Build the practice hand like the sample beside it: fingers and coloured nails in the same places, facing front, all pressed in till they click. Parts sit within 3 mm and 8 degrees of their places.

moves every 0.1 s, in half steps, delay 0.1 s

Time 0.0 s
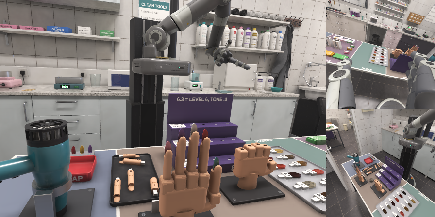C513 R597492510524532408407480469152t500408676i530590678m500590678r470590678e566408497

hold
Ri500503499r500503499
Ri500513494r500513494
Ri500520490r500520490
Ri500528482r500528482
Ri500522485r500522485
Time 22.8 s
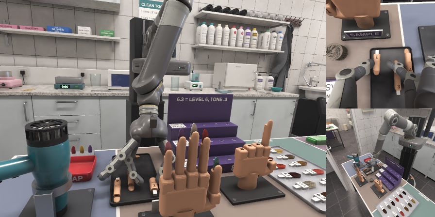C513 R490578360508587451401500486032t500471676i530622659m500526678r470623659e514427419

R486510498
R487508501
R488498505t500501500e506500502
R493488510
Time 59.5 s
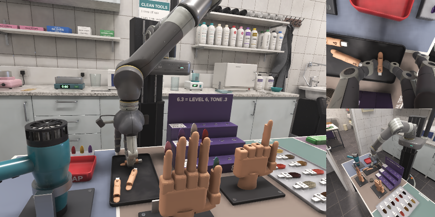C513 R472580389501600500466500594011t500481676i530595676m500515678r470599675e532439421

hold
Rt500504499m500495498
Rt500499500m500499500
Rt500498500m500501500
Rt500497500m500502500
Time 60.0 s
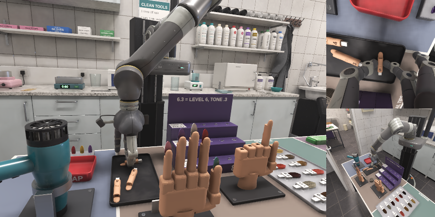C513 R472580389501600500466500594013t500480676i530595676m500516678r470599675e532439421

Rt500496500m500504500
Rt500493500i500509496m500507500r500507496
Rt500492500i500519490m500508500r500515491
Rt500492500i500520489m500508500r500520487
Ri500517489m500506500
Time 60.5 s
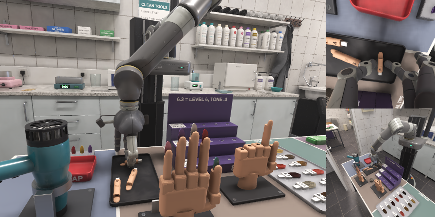C513 R472580389501600500466500594025t500474675i530607670m500523678r470608670e532439421

R500500500500502500500i500512490r500512491
R500496500t500499500i500510492m500499500r500508493
R500490500t500504499i500504497m500493498r500503497
R500478500500498494500t500508498i500493505m500488497r500497503
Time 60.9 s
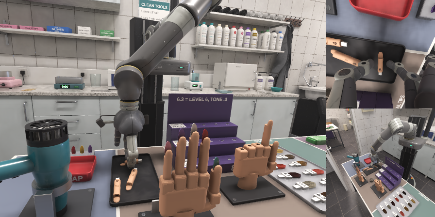C513 R472580389501600500467500594032t500470675i530622659m500526678r470622660e532439421

R498466499502498486500t500508498i500493506m500489497r500493505
R492468500502498471500t500498501i500503497m500503502r500505495e437478480
R488482499499494452500t500498502r500507494e405508461
R485492496500494448500i500507494e386520455
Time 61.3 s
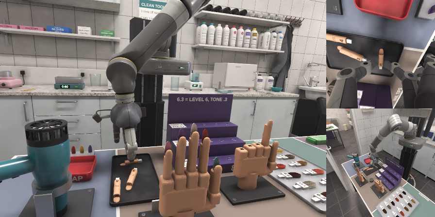C513 R472573389517599501465505594020t500475674i530620661m500519676r470619662e519435417

R479492492508496458500e387514466
R481490493511496474500
R489494495514498487500
R497498497512500495500
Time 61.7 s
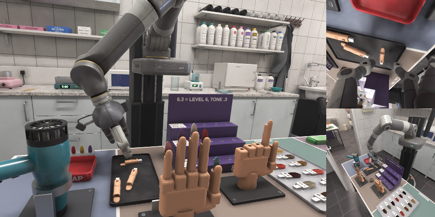C513 R469571388542591507464509593026t500474676i530625657m500523678r470625657e502438412

R498500499507500498500
hold
hold
hold
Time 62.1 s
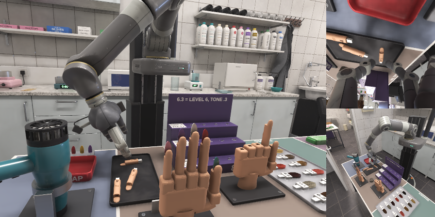C513 R468571388543590511465505593026t500474676i530625657m500523678r470625657e501440411

R502508501
R502518501
R502526501
R502532501499500502500
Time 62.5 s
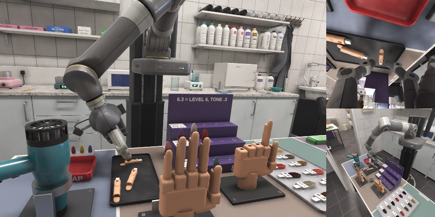C513 R469575388543590511465505593026t500474676i530625657m500523678r470625657e501442410

R501530502
R502522501
R500514500
R498508499
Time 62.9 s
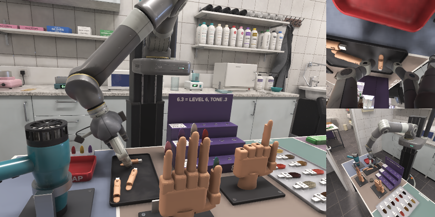C513 R469580388543590511465505593026t500474676i530625657m500523678r470625657e501446410

R498506499
hold
Rm500502501
hold
R500504500m500503501
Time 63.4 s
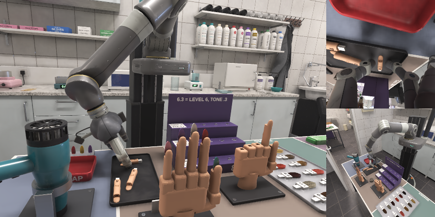C513 R469580388543590511465505593026t500474676i530625657m500523677r470625657e501446409

hold
Rt500505500m500499501
Rm500497501
Rt500505500
Rt500505500m500497501
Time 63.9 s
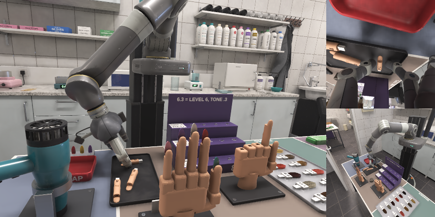C513 R469580388542590511465505593021t500477676i530625657m500521677r470625657e501446409

Rt500505500m500496501
Rt500505500
Rt500505500m500496500
Rt500505500m500495500
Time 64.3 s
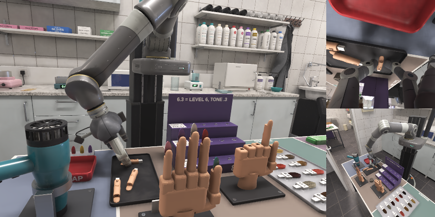C513 R469580388542590512465505593013t500482676i530625657m500519678r470625657e501446409

Rt500502500
Rt500502499i500499501m500496499
Rt500505497i500495504m500492497r500497503
Rt500507496i500493506m500489495r500492507
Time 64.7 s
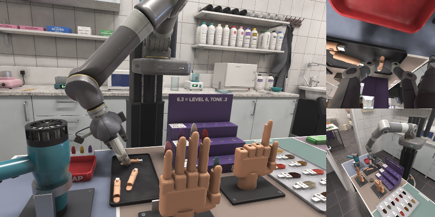C513 R469580388542590511465505593011t500484676i530625657m500518678r470625657e501446409

Rt500507497i500493506m500489496r500491508
R501500498i500492506r500491507
R500494500i500492506r500491507
R500478500t500506498i500492506m500492497r500492505
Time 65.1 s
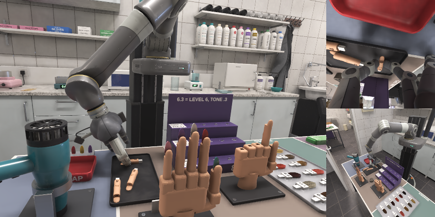C513 R469580388542590511465505593009t500484675i530616664m500517677r470615665e501446410

R500462500t500504499i500492505m500495499r500493504
R500462500t500503499m500496499r500499501
R502472501i500497501r500498501
R502486501i500498501r500499500
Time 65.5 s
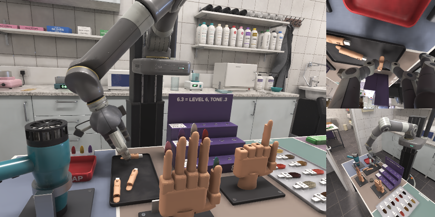C513 R469574388542590511465506593010t500484676i530607670m500517678r470608670e502441411

Rr500504497
Ri500501500
hold
R500498500
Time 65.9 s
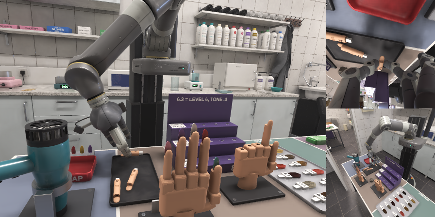C513 R469572388542590511465505593010t500484676i530607670m500517678r470610669e502439411

R500492500
R503484497
R513464489498496506500
R529442479496490513500
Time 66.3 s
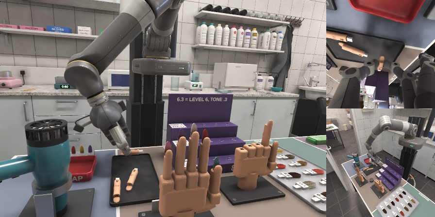C513 R469569387542590511464505593010t500484676i530607670m500517678r470612668e504436413

R553430467491486524500e576426546
R572432458486482534500e581406567
R581436456485480537500t500504499i500499500m500494498r500502499e580408579
R585440457485482539500t500505498i500497501m500493497r500500499e577422582
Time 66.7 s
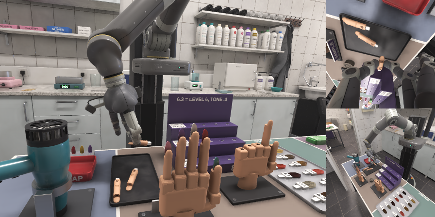C513 R481555380522597507453504588010t500484676i530607670m500517678r470612668e521418426

R590446461480486540500t500506498i500495503m500491497r500498501e576438584
R595450465478486540500i500493504m500490497r500496503e580456583
R592456470479476536500t500507497i500492504m500490496r500492505e589480581
R589462473478466533500i500495503e593498582
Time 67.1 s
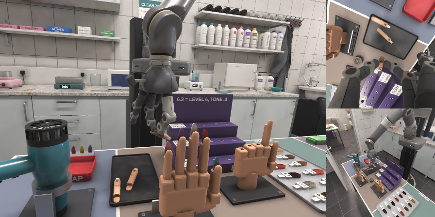C513 R500543371493600493441501581009t500484676i530601673m500517677r470610669e539408444

R587468479476458533500t500508497i500496502m500490496r500497502
R586470483472456532500i500497501r500497502
R583474486472454527500
R579478491470454525500r500499501
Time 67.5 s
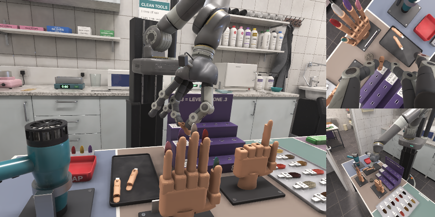C513 R519535366476592470419498558009t500485676i530596676m500517677r470604673e556409463

R573484493469456520500
R567488498470458517500
R550492500476466512500i500499500r500504498
R535496500481474507500
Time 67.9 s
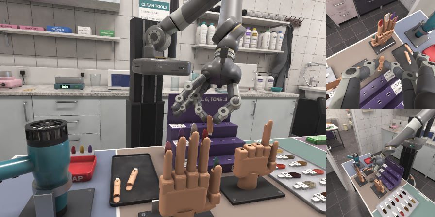C513 R535531364478579443405494529009t500485676i530595676m500517677r470604673e562409475

R527498499484478504500
R527500501485480502500
R533502501481474503500
R541504503476466506500t500506498m500491497
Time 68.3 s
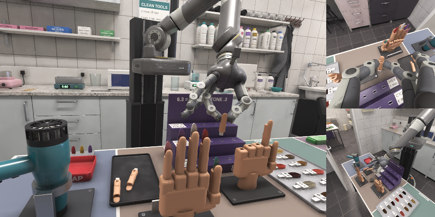C513 R542531364486570430401494513009t500485676i530594676m500517677r470606672e561407476

R541508503474460503500t500507498m500490497
R540512505473458501500t500507497
R530516504474460497500
R520520504478460496500m500489496
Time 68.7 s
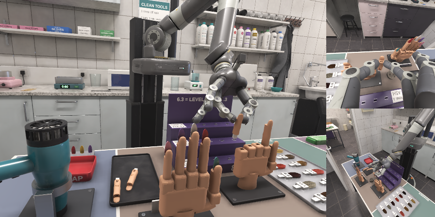C513 R551532364508555417402491485009t500485676i530594676m500517678r470606671e560410468

R510520503488472497500
R502516501
R500510500t500506498m500491497
Rt500503499i500501500m500494498
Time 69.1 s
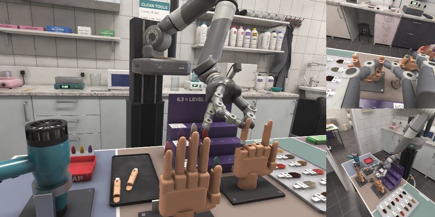C513 R554536365522548415405491470009t500485675i530594676m500517678r470606671e560414462

R498500499500498500500i500506498m500496498r500504497
Ri500509496r500506496
Ri500509496r500507495
R500500500i500507496r500507495
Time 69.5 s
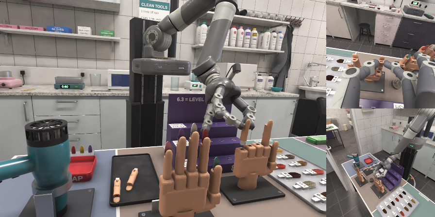C513 R554536365523548415405491469010t500484676i530600674m500518677r470608670e559414462

R501504498502502501500
R501510498504502499500
R502514499504502499500
R502516499504502501500
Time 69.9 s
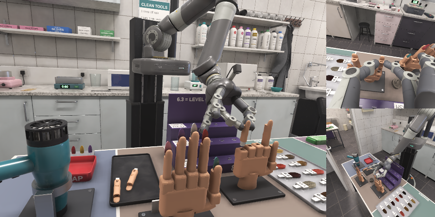C513 R554538364522550416405492470010t500484676i530606671m500518677r470611668e559415461

R502514499i500501499m500495499r500504497
R500510500
hold
hold
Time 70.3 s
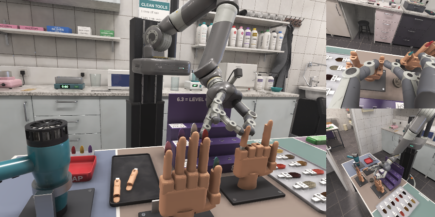C513 R554540364521551417405492471010t500484676i530606670m500518678r470612667e560416460

R500504500
R500510500
hold
hold
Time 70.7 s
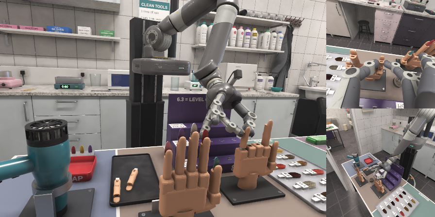C513 R554542364521551417405492471010t500484676i530607670m500518678r470613667e561417460

hold
hold
Rt500502499m500496499r500502499
Rt500501500m500499500r500501500
Rt500499500m500501500
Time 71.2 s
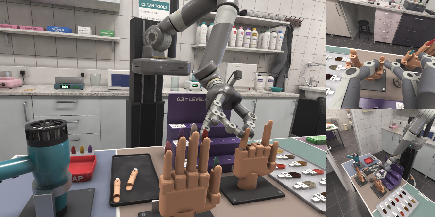C513 R554542364521551417405492471010t500484676i530607670m500518678r470614666e561417460

Rt500498500m500502500
Rt500496500m500503500
Rt500495500m500504500
Rt500490500i500509495m500507500r500506495
